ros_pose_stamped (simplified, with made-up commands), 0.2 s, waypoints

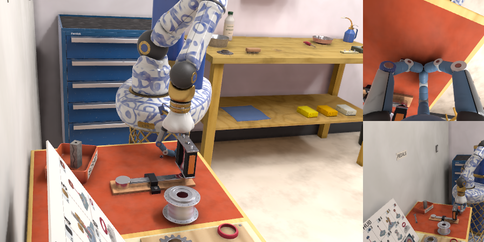R 382 177 2, 0 0 -100, -31 95 0, 4, tips 0 -10 132, 9 5 132, -8 5 132. Base. Camera 1398 366 555, -91 -16 -39, -21 97 9
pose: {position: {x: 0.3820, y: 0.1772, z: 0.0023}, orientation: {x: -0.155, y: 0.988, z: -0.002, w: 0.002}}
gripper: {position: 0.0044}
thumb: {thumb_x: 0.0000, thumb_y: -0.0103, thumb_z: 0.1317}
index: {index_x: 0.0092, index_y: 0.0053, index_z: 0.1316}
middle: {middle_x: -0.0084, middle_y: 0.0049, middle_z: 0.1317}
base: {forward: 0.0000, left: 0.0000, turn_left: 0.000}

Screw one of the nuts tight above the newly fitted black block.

pose: {position: {x: 0.3820, y: 0.1773, z: 0.0150}, orientation: {x: -0.172, y: 0.985, z: -0.002, w: 0.002}}
gripper: {position: 0.0000}
thumb: {thumb_x: 0.0000, thumb_y: -0.0073, thumb_z: 0.1297}
index: {index_x: 0.0052, index_y: 0.0033, index_z: 0.1286}
middle: {middle_x: -0.0044, middle_y: 0.0029, middle_z: 0.1287}
base: {forward: -0.0001, left: 0.0000, turn_left: 0.000}
